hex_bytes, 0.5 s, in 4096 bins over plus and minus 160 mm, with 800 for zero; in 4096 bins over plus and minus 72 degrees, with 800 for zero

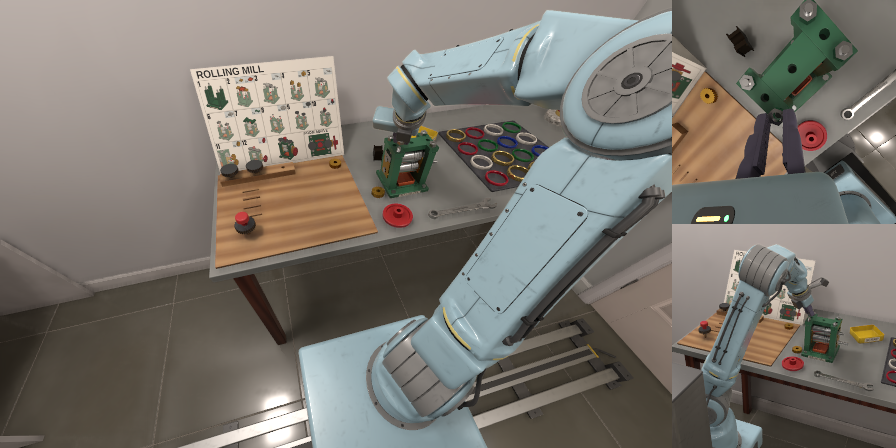R 175 372 577, 16 88 44, 94 0 -34, 16. Base. Camera 556, 0 78 63, 100 0 0

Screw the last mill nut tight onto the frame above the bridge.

7CF7F083D806812802FF7800800800
